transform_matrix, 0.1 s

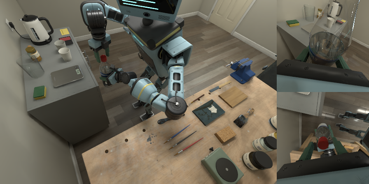R 447 68 272, 0 1 -100, -91 -42 -1, 62. L 451 61 123, 43 -80 -42, -88 -47 0, 72. Camera 601 672 755, -35 -49 -80, -86 50 7
right matrix: 0.420 -0.907 0.002 0.447 -0.907 -0.420 0.011 0.068 -0.010 -0.007 -1.000 0.272; gripper: 0.062
left matrix: 0.197 -0.880 0.432 0.451 -0.368 -0.475 -0.799 0.061 0.909 -0.001 -0.417 0.123; gripper: 0.072

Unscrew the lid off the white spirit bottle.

right matrix: 0.421 -0.907 0.002 0.447 -0.907 -0.421 0.012 0.068 -0.010 -0.007 -1.000 0.273
left matrix: 0.196 -0.880 0.432 0.451 -0.367 -0.475 -0.800 0.061 0.909 -0.002 -0.416 0.124; gripper: 0.069
